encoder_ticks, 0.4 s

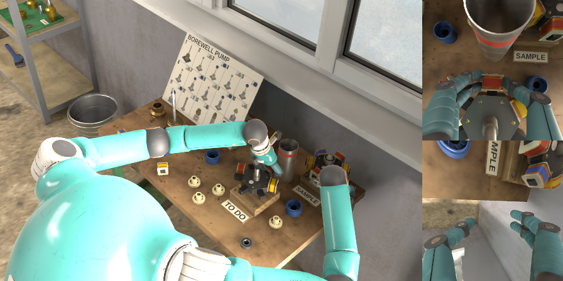R joints 64 55 -28 95 48 -86 34, 633 -289 846, 45 -2 -89, 89 6 45, 62, tips 0 -40 145, 12 39 147, -12 39 147. L joints 87 17 -44 73 -142 93 -40, 625 -41 848, 38 -5 -92, -13 -99 0, 30, tips 0 23 144, 12 -24 146, -12 -24 146. Torso joints 417. Base. Camera -321 -591 1960, 56 48 -67, 65 -76 0
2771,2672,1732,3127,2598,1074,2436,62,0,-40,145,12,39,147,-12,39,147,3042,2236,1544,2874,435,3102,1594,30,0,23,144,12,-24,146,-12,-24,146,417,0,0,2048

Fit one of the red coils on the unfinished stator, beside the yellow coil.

2771,2672,1733,3127,2598,1074,2436,62,0,-39,145,12,40,147,-12,39,147,3049,2233,1545,2853,446,3099,1579,34,0,26,145,12,-27,146,-12,-27,146,417,0,0,2048
